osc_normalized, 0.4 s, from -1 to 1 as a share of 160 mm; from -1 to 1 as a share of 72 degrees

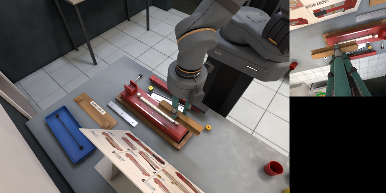R 426 -5 156, -1 1 -100, 50 -87 -1, 29. Base. Camera 724 129 665, -42 -42 -80, -68 74 -3

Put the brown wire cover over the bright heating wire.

[-0.032, -0.469, -0.007, 0.000, 0.000, 0.000, 0.68, 0.000, 0.000, 0.000]
